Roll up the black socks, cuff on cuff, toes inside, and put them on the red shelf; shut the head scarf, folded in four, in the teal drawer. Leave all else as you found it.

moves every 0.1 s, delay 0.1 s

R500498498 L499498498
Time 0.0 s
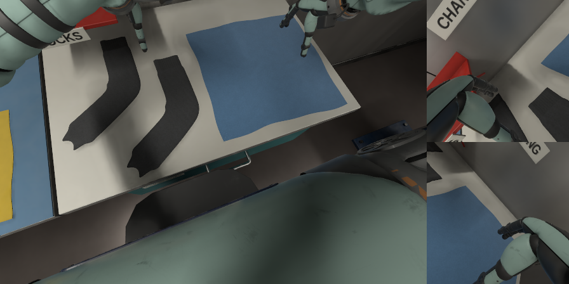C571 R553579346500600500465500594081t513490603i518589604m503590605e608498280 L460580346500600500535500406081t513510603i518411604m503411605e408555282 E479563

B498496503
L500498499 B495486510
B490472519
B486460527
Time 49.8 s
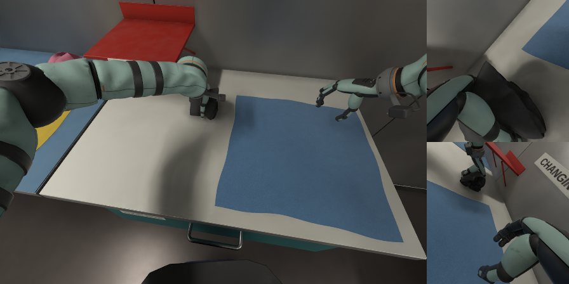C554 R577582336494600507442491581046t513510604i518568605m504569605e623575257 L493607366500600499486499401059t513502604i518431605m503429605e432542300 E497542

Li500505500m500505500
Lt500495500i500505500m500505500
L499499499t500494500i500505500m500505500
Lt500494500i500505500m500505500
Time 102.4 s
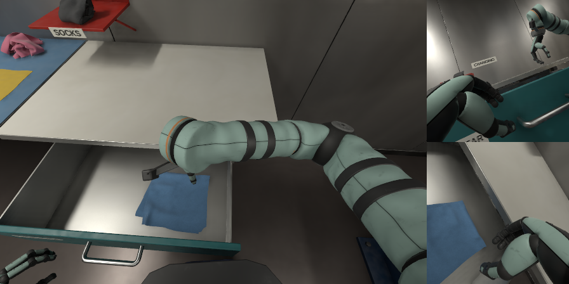C554 R487604302508597476483525595035t513516605i518562605m503563605e560573302 L409625253561561551495567426035t513484605i518437605m503437605e424594160 E497542

L503523520
L504511530501500500500
L504504540
L505501548
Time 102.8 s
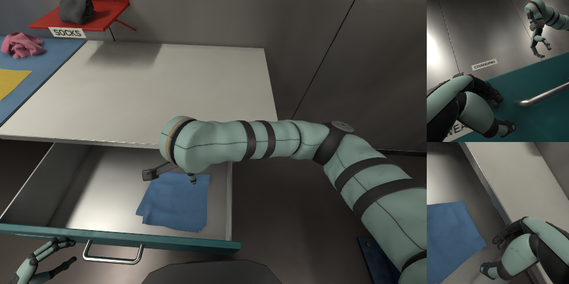C554 R487604302508597476483525595035t513516605i518562605m503563605e560573302 L410634261561558554495571430033t513484605i518437605m504440604e424604170 E497542

L505500553
L505498554m499495501
L505497554m499494501
L505497553
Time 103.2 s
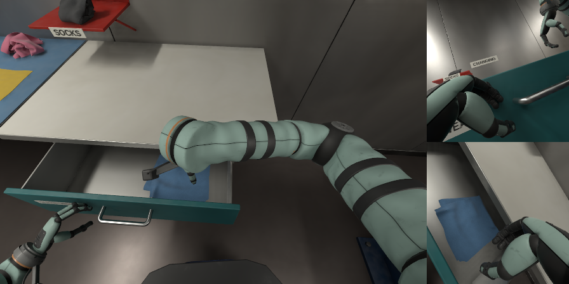C554 R487604302508597476483525595035t513516605i518562605m503563605e560573302 L412635285562558554495571430032t513484605i518437605m504441604e419612184 E497542

L505498552m499493502
L504498551m499492502
L504497546m499492502
L504497540m499492501
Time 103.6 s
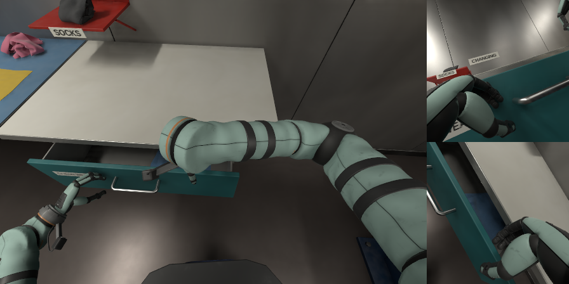C554 R487604302508597476483525595035t513516605i518562605m503563605e560573302 L413635308562558553495571430033t513484605i518437605m503439605e414618202 E497542

L503497534
L503498529
L502498522
L502498516
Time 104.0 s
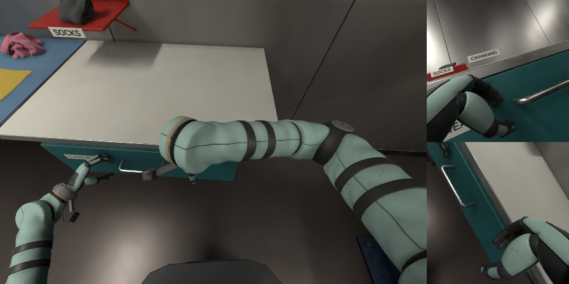C554 R487604302508597476483525595035t513516605i518562605m503563605e560572302 L414635322562558554495571430035t513484605i518437605m503436606e412619216 E497542

L501498509
hold
Lm500498500
L501498499
hold
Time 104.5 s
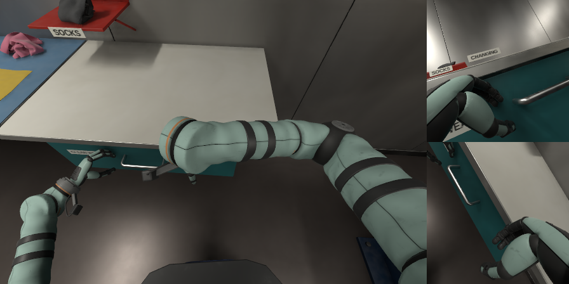C554 R487604301508597476483525595035t513516605i518562605m503563605e560572302 L414635326561558554495571429035t513484605i518437605m503435606e411619220 E497542

L501498500m500499500
hold
L501498501m500499500
L502499502m500499500
L502499502m500499500
L502499502
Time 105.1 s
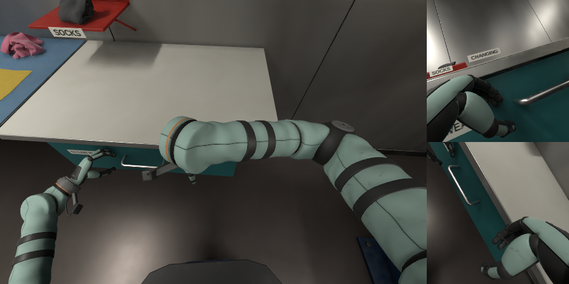C554 R487604302508597476483525595035t513516605i518562605m503563605e560572302 L415634326561558554495571430034t513484605i518437605m504437605e411619221 E497542

L502499502m499498501
L502499503
hold
L501499499500500500500m499495502
hold
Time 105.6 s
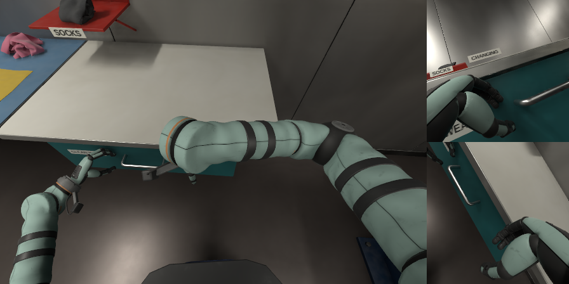C554 R487604302508597476483525595035t513516605i518562605m503563605e560573302 L414634327561558554495571430033t513484605i518437605m504440605e411619221 E497542

Lm499495501
hold
hold
L501499501m499495500
Rt500497500i500503500m500503500 L501499499
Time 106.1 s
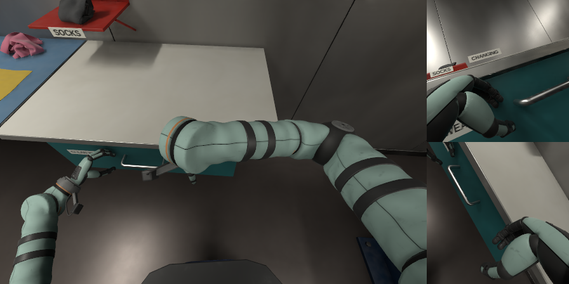C554 R487604302508597476483525595035t513516605i518562605m503563605e560572302 L414634326561557555496571430034t513484605i518437605m504438606e412619221 E497542

R501497499t500492500i500509500m500508500 L501500491499501500500m499494501
R501494499t500488500i500513500m500512500 L500500480t500502500i500497501m499492501
R501490499 L498498467t500508500i500492501m500492500
R501488498e500486505 L497495457499500500500t500512500i500487500m501491499
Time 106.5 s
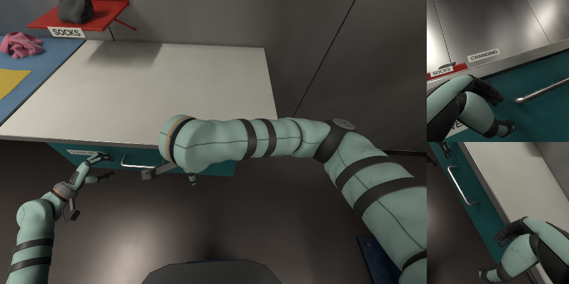C554 R487603301508597475483526595052t513508605i518572605m503572606e560571302 L414635320561558554495571429039t513485605i518436606m503432606e412619216 E497542

R501487498t500497500e501482505 L497492454t500511500
R501487499e501483504 L498491456500501500500
R501489500 L499492464i500498500m500499500
R501493500 L499494474
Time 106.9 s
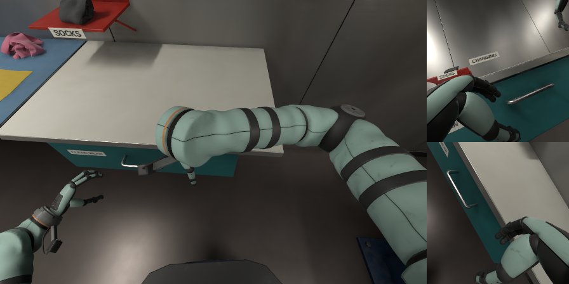C554 R487598302508597476483525595060t513503605i518576605m503575605e560564304 L413633304561559553495570429059t512496605i518425605m504424605e413617200 E497542

R501496500 L500496486
hold
R501498499
hold
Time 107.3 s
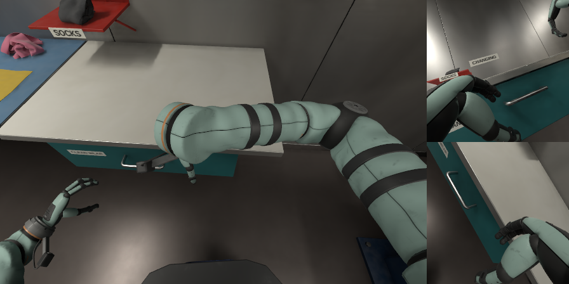C554 R487597302508597475483526595060t513503605i518576605m503575605e560562305 L412631297561559553495570429060t513497605i518424606m503424605e414615194 E497542

hold
hold
hold
hold
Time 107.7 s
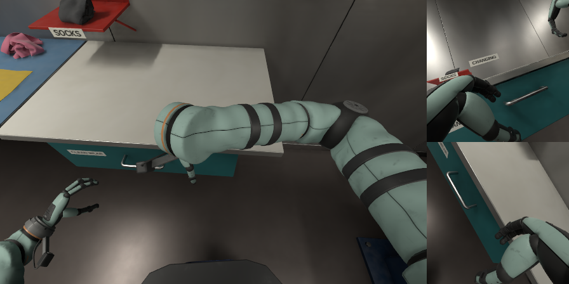C554 R487597302508597476483525595060t513503605i518576605m503575605e560562305 L412631297562559553494570429060t513497605i518424606m503424605e414615194 E497542

hold
hold
hold
hold
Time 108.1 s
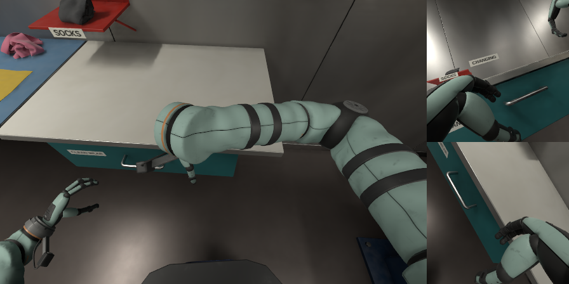C554 R487597302508597476483525595060t513503605i518576605m503575605e560562305 L412631297562559553494570429060t513497605i518424606m503424605e414615194 E497542

done
